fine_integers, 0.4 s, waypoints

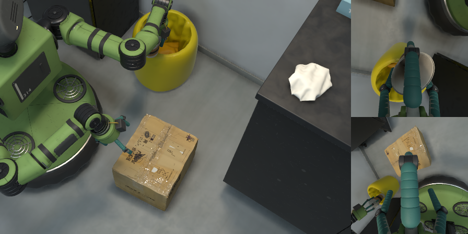R 490 6 507, 28 28 -92, 20 -95 -23, 102. L 297 463 372, -6 -23 -97, -68 -70 20, 74. Camera 925 -465 1954, -21 40 -89, 84 55 5
48992,633,50651,-28396,-2359,-4453,10194,29747,46290,37194,27023,-10782,471,7415

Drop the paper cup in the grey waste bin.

48991,641,50636,-28404,-2361,-4446,10197,28676,57006,34908,28094,-11281,-316,6917
